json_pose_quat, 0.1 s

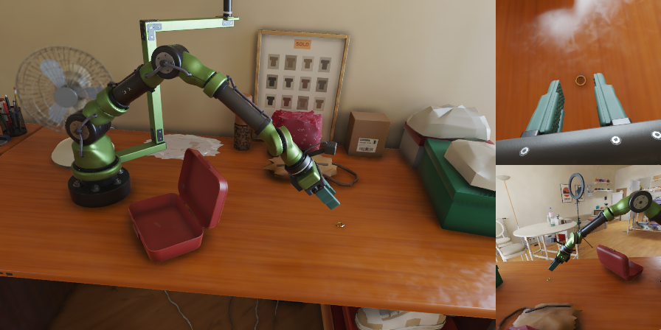R 535 390 91, 46 52 -72, 74 -68 -2, 38. Camera 909 -287 590, -62 61 -49, 68 73 5
{"arm": {"position": [0.535, 0.390, 0.091], "rotation": [0.156, -0.851, -0.371, -0.338], "gripper": 0.038}}

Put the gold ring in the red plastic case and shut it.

{"arm": {"position": [0.555, 0.413, 0.050], "rotation": [0.144, -0.859, -0.355, -0.339]}}
